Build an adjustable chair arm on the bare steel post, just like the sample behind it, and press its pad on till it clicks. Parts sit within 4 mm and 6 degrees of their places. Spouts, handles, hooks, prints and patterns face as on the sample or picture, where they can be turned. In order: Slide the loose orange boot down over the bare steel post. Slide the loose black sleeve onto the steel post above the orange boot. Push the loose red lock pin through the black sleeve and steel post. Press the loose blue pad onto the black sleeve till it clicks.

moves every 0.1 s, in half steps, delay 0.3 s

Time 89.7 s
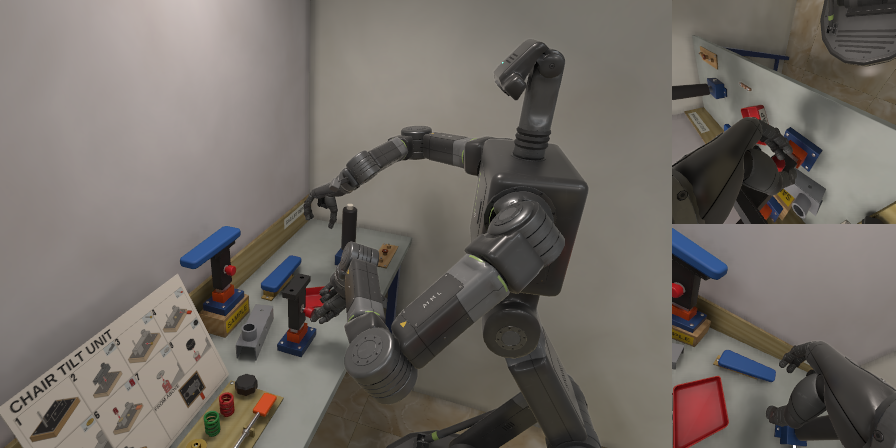C526 R492647557491599506417489555060t515509625i524584625m506584626r490540566l479539560e565600604 L493681485429570490461450423017t515470624i524438626m506438626r490460566l479461560e522639397

Lt500498500i500501500m500501500l499500500
Lt500496499i500502499m500502499
Lt500500501i500499500m500499500
Ll501500500
Lt500501500
hold
Lm500499500
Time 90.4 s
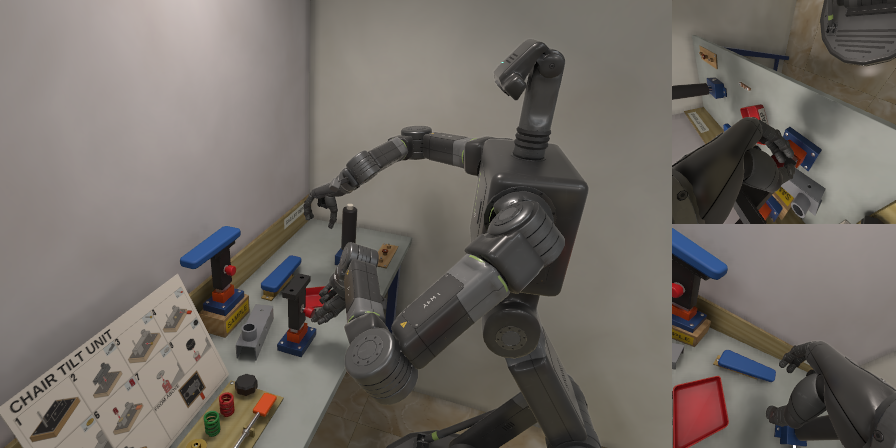C526 R492647557491599506417489555060t515509625i524584625m506584626r490540566l479539560e565600604 L493681485429570490461450423009t515465624i524442625m506442625r490460566l478461560e522639397

hold
L498498501
L494498502
L494496505
L495492506
L496490508
L496488508
L496490508
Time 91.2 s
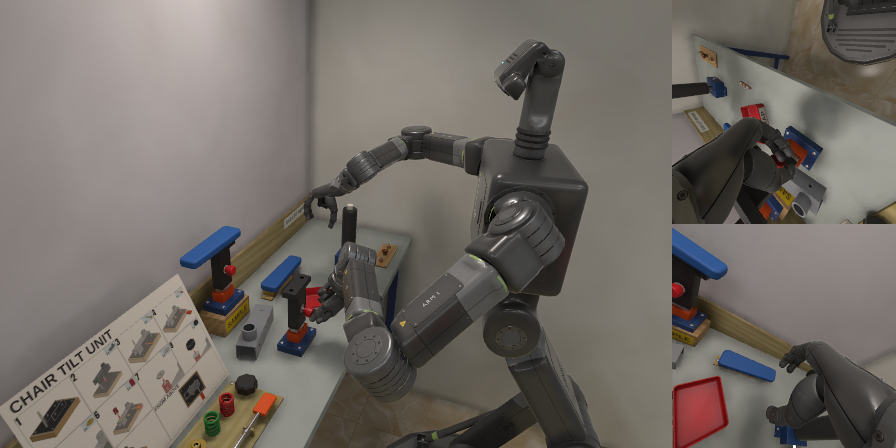C526 R492647557491599506417489555060t515509625i524584625m506584626r490540566l479539560e565600604 L492681486429570490461450423010t515466624i524441625m506441625r490460566l479461560e522638398

L495494506
L492498506m500500501
L488498504
L485498503
L481498504
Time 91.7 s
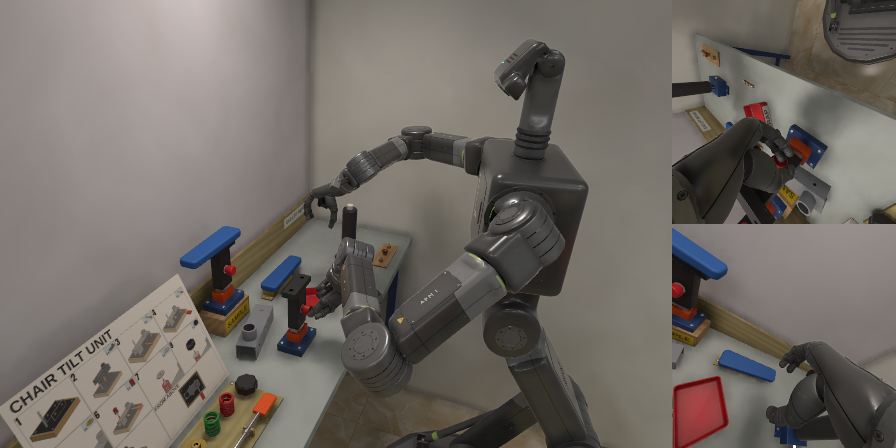C526 R492647557491599506417489555060t515509625i524584625m506584626r490540566l479539560e565600604 L491680488429570490461450423010t515466624i524441625m506441625r490460566l479461560e520638400

L476498505m499498502
L472496505
L467496506m499497502
L464496508m499496503
L461496511
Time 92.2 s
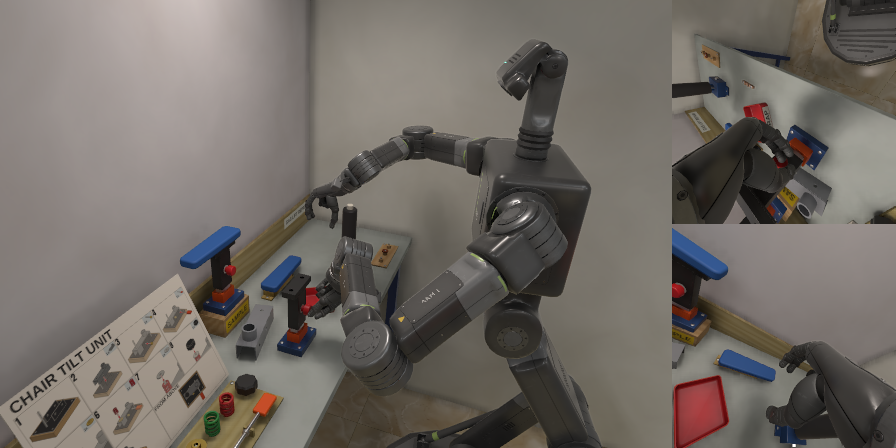C526 R492647557490599506417489555060t515509625i524584625m506584626r490540566l479539560e565600604 L491680488430571490460450423009t515466624i524441625m507443624r490460566l479461560e520638401

L494502502500500500500m498495504
Lm498494505
hold
Lm499494504
hold
